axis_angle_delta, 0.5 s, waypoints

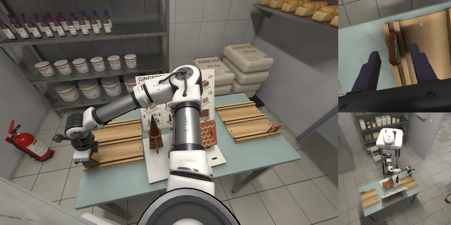R 375 432 75, -13 22 -97, 86 50 0, 43. Base. Head 19 47. Camera 245 26 639, 64 22 -73, 32 -95 0

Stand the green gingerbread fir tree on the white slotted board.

position: -0.4 0.6 -2.5; rotation: 0.91 0.41 -0.01 0.5
base: 0.0 0.0 0.0
